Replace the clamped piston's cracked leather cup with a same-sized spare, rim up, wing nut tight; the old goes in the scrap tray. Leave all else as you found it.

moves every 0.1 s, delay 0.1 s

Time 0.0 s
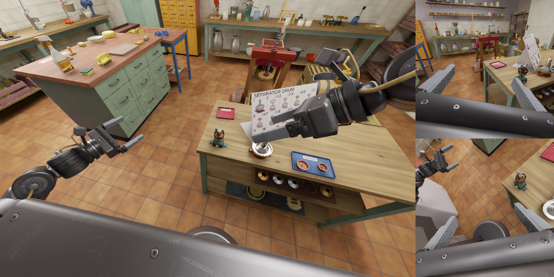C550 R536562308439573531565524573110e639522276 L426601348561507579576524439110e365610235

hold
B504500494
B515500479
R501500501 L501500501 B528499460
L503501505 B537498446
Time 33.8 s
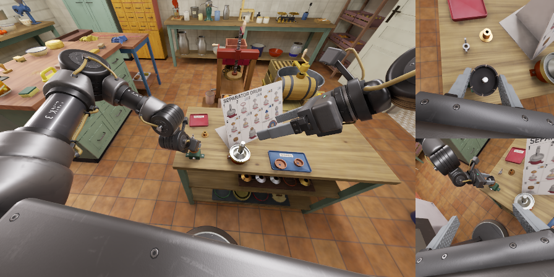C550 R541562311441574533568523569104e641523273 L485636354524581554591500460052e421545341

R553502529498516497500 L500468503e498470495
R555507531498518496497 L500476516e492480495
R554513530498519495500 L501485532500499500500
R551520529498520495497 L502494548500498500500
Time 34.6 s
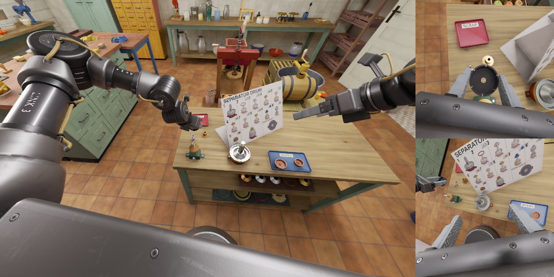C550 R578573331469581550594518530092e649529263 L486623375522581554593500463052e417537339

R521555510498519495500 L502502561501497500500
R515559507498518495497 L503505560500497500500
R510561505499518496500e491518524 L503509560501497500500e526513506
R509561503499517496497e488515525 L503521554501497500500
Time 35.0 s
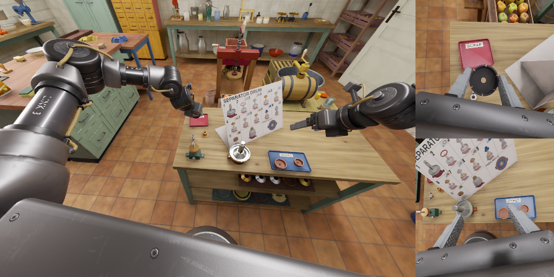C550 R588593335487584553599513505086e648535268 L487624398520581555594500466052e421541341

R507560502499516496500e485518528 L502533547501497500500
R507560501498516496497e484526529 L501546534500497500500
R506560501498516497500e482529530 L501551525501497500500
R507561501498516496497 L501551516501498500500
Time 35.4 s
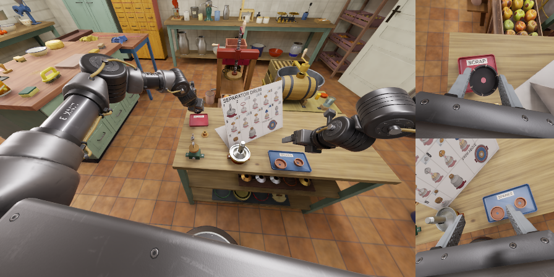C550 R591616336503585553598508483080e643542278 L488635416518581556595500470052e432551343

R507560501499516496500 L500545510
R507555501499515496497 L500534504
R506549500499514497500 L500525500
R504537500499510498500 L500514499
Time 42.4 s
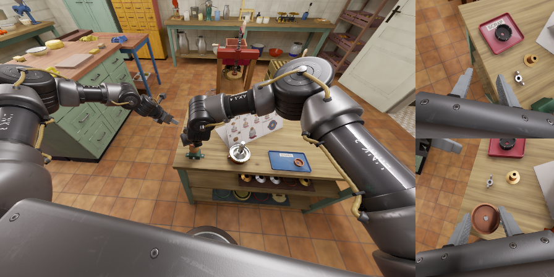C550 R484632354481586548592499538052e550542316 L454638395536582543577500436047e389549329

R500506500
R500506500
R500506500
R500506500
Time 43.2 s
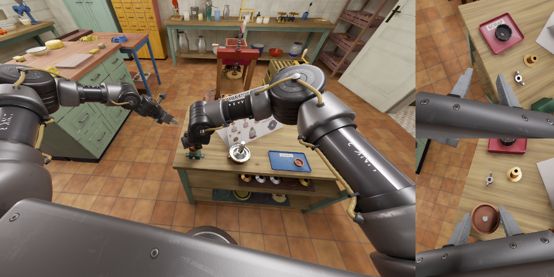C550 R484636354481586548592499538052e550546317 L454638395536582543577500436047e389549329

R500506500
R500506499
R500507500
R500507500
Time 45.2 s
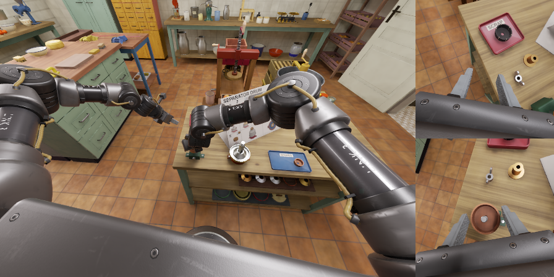C550 R484641354481586547592500538064e550549317 L454638395536582543577500436047e389549329

R500494500
R500486500
R501472500
R502460499500500500540
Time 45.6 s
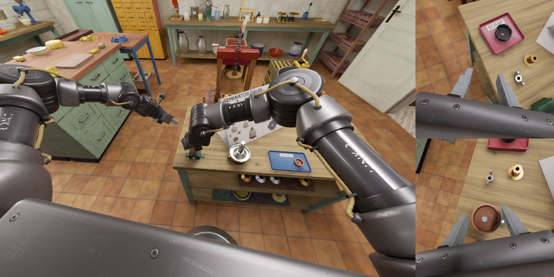C550 R483638354481586547592500538064e550548317 L454638395536582543577500436047e389549329

R508451496500501500540
R517448493500502500540
R531455487500504500536 L506500499500499500500
R543466482499504499500e535465495 L513502498500498500500
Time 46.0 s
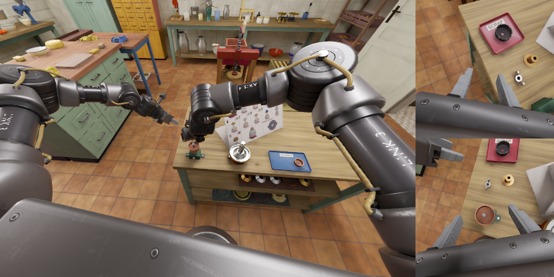C550 R488619352481586548593500537096e555535316 L454638395536582543577500436047e389549329

R552480477499505499500 L525505496500496500500
R557491475499504500500 L536508495500493500500
R558499474499504500500 L547510494500491500500
R559501474499504500500 L552511494500490500500
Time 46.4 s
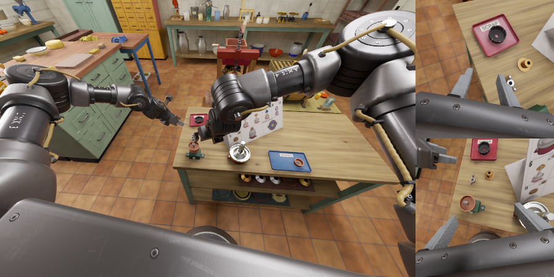C550 R506612343484586549595500531110e569525314 L464641394533582546581500441047e394551332

R559502474499505499500 L555512493500490500500
R558502474499505500500e544493489 L554512492500489500500e553509519
R557502474499504499500e544493487 L551512492500490500500e555509515
R554503475499504500500e543495485 L547510493500490500500
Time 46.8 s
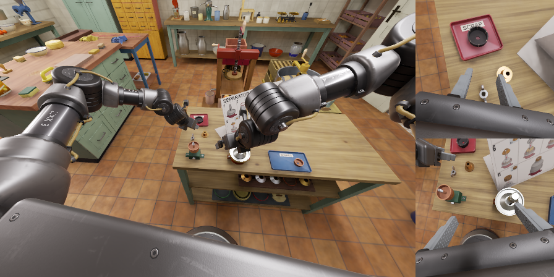C550 R528612334487586549597500526110e587523311 L484645391527583550588500453047e411555339

R543505480e534501488 L537508494500493500500
R530505486500502500500e525503491 L527505496500495500500
R515503493 L513503498
R505501497 L504501499500499500500
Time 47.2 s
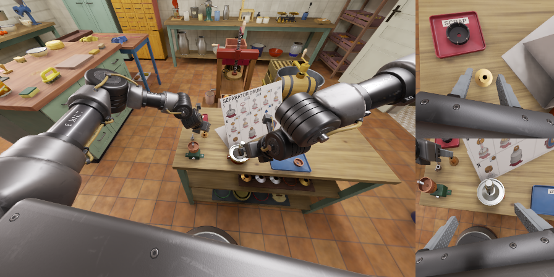C550 R543614327488586549597500523110e600522306 L497648389522583552592500461047e427558342

hold
hold
L500500500
L501502500
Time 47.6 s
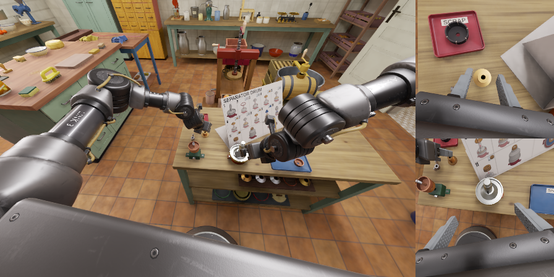C550 R544614326489586549597500523110e602522306 L498648389522583552592500461047e430558342

L501506501
L501511502
L501515504
L501517504
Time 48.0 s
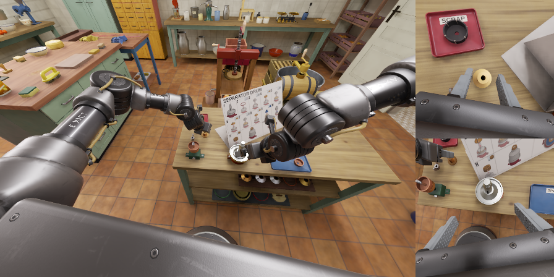C550 R544614326489586549597500523110e602522306 L498651390522583552592500461047e430560342

L501516503
L501512502
R500500500
hold
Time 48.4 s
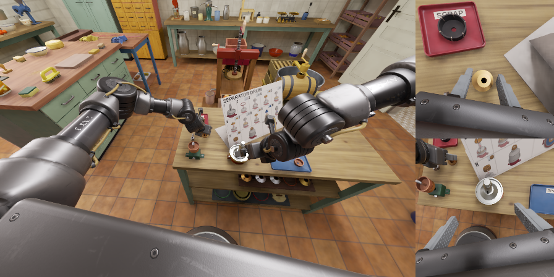C550 R544614326489586549597500523110e602522306 L499656391522583552592500461047e432564342

hold
L500500500501500500460
L500500500500500500460
L500500500500500500460
L500499500500500500460
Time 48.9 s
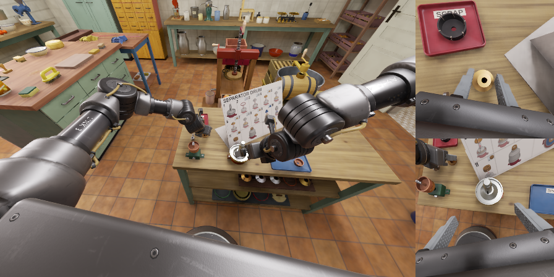C550 R544614326489586549597500523110e602522306 L499657391522583552592500461034e432564342

hold
hold
L500497500
L500491500
L500483500
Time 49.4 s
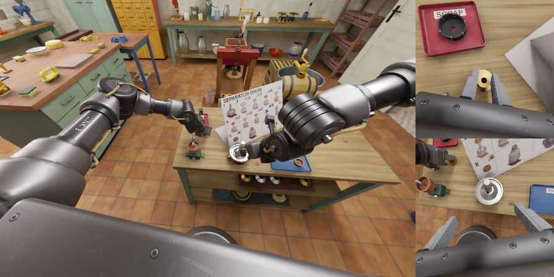C550 R544614326489586549597500523110e602522306 L499656391522583552592500461024e432564342

L500475499
L499468498
L499460496
L498454493e493465500
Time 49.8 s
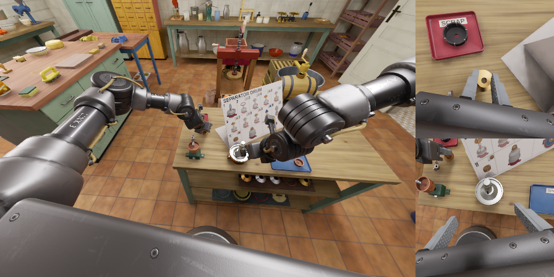C550 R544614326489586549597500523110e602522306 L499648390522582552592500461024e430559342

L497449489
L494449483
L491454473500501500500
L487464463
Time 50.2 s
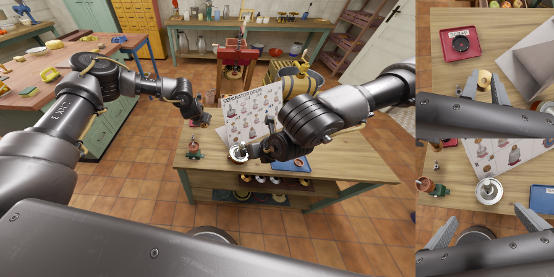C550 R544614326489586549597500523110e602523306 L497630387522582552592500461024e426546342

L484477454
L482488449e488483495
L482494447e492485496
L482499450499501501500e497488497
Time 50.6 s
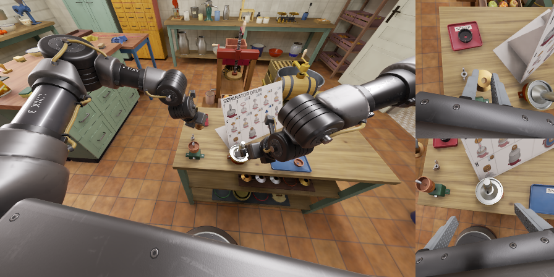C550 R544614326489586549597500523110e602523306 L492620371523582552592500460024e420537340

L485507459e502498500
L490516471e504506502
L495520485
L498518494
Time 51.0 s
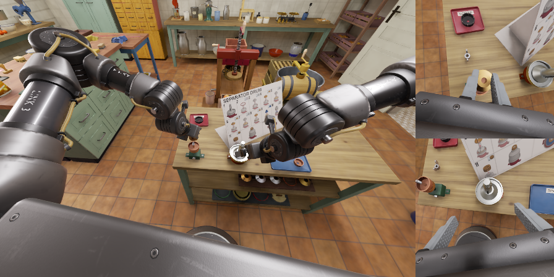C550 R544614326489586549597500523110e602522306 L486621355523582552591500459024e420535340

hold
L500503499
hold
hold
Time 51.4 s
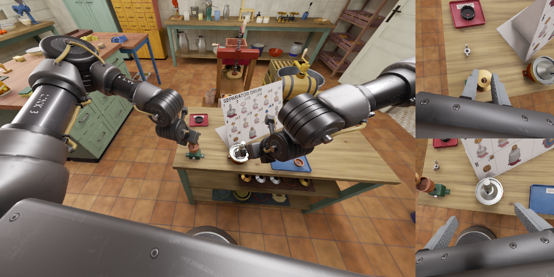C550 R544614326489587549597500523110e602522306 L485626354523583551591500459024e420539340

hold
L500501500
L499503500
L499505500
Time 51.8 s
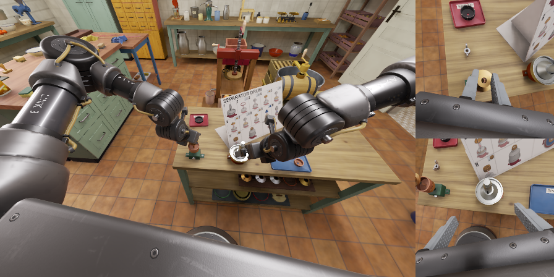C550 R544614326489586549597500523110e602522306 L485626354523583551591500459024e420539340

L499505500
L500506500
L500506500
L500506499
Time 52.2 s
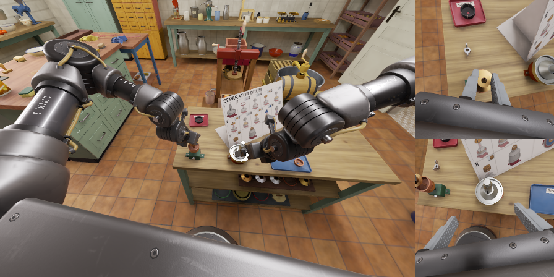C550 R544614326489586549597500523110e602522306 L485628354523583551591500459024e420541340

L500506499
L500506500
L500506500
L500506500
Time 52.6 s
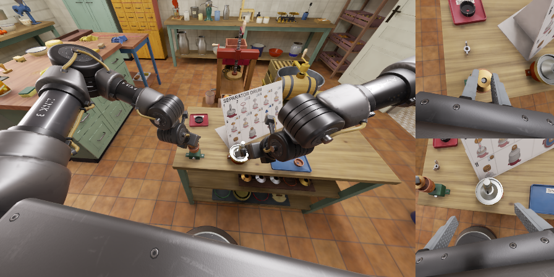C550 R544614326489586549597500523110e602522306 L485631354523583551591500459024e420543341

L500506499
L500506500
L500505500
L500506500
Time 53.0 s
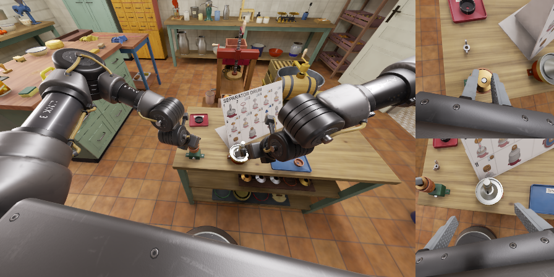C550 R544614326489586549597500523110e602522306 L485633354523583551591500459024e420546341

L500506499
L500506499
L500505500
L500504500
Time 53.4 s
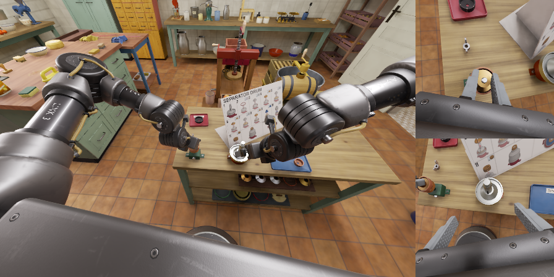C550 R544614326489586549597500523110e602522306 L485636354523583551591500459024e419548341

L500502500
hold
hold
L500500500500500500513
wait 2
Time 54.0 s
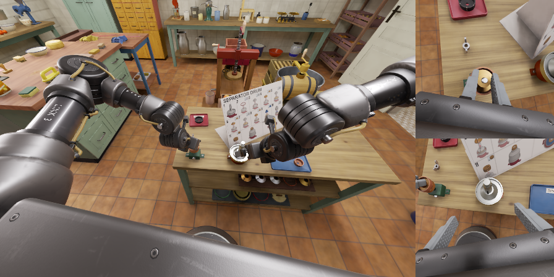C550 R544614326489586549597500523110e602522306 L485637354523583552591500459024e419549341

hold
hold
hold
L500498499
L500491499
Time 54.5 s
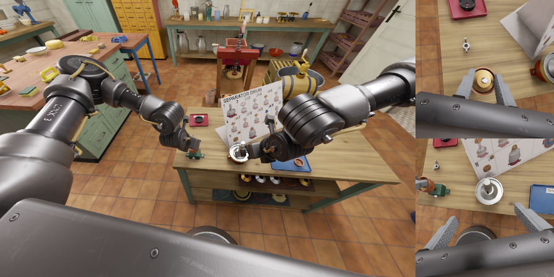C550 R544614326489586549597500523110e602522306 L485637354523583552591500459037e419549341

L500481500500500500506
L500469503499499500500
L498467511496498501500
L495477528491496503500
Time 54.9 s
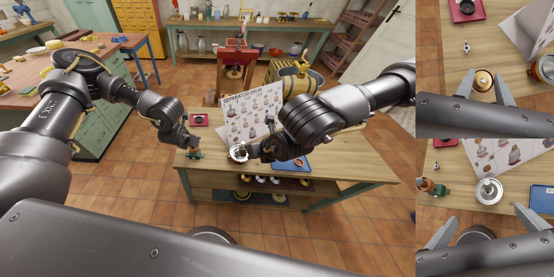C550 R544614326489586549597500523110e602522306 L485631354523583551591500460043e419544341

L492491542487493504500
L490501550484492504500e499495499
L491508548483492504500
L492518539483492504500
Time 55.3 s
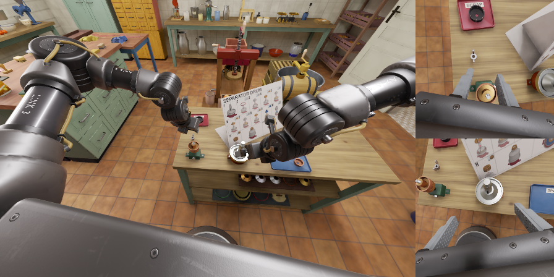C550 R544614326489586549597500523110e602522306 L483625367515590540594499467043e416538339

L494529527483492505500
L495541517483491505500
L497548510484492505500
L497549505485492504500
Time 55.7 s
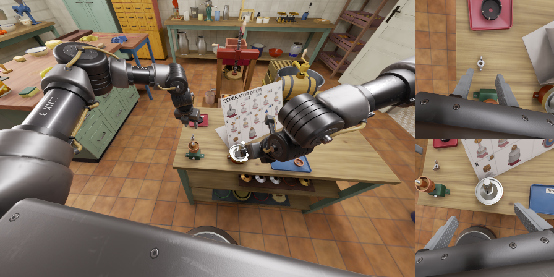C550 R544614326489586549597500522110e602522306 L480635379506598519597498477043e425544342

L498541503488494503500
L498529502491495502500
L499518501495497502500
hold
